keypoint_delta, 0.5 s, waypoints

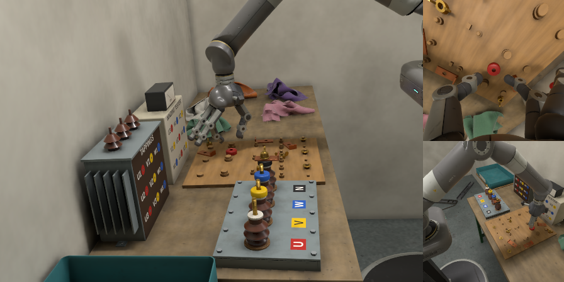R 10 493 1350, 0 100 0, -92 0 -40, 45, tips 0 -35 176, 30 124 157, 0 33 178, -30 125 157. Camera 573, -4 35 94, 99 10 0

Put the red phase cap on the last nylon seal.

R500539500496500498504500501t500499500i500501499m500499500r500499501
